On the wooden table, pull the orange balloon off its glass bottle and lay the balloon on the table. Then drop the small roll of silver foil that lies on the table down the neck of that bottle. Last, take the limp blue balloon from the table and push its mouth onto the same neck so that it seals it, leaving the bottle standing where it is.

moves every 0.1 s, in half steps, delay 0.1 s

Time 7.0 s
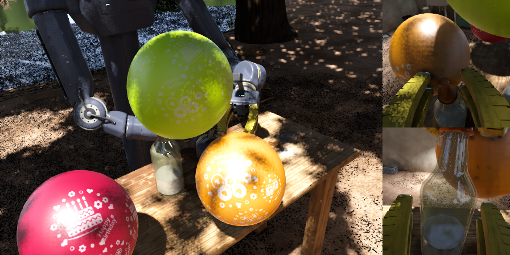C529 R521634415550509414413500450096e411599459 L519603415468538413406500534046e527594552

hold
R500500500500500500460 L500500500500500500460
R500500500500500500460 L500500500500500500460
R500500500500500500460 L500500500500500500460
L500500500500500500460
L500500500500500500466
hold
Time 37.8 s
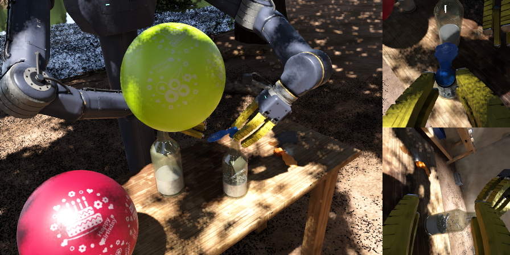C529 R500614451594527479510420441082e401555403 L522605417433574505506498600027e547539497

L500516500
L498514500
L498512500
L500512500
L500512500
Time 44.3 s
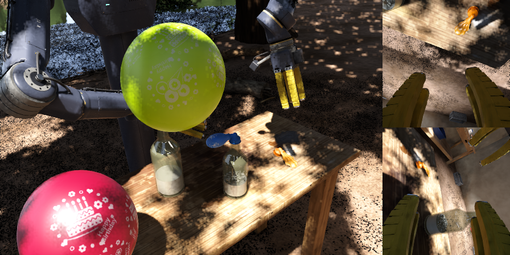C529 R500614451594527479510420441082e401555403 L566595443521593471549516586060e580519540

hold
hold
hold
hold
hold
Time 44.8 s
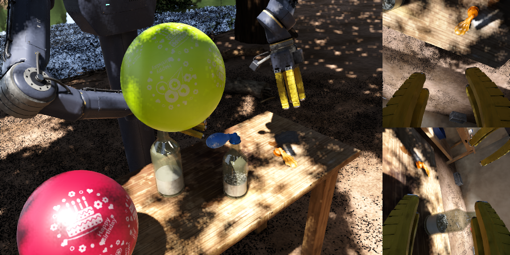C529 R500614451594527479510420441082e401555403 L566595443521593471549516586060e580519540

hold
hold
hold
hold
hold
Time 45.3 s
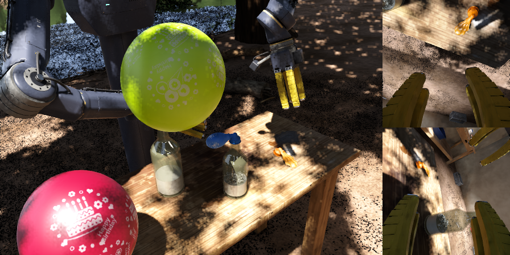C529 R500614451594527479510420441082e401555403 L566595443521593471549516586060e580519540

done
